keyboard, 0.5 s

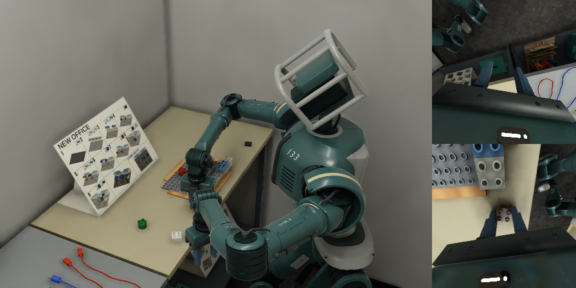R -58 1084 1328, 1 100 0, 97 -1 -26, 30. L -22 996 985, 0 100 0, -81 0 -59, 46. Base. Camera 1103, 0 52 85, 100 -1 0

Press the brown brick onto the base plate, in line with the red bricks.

R> a34 r50 w44 q4 x30
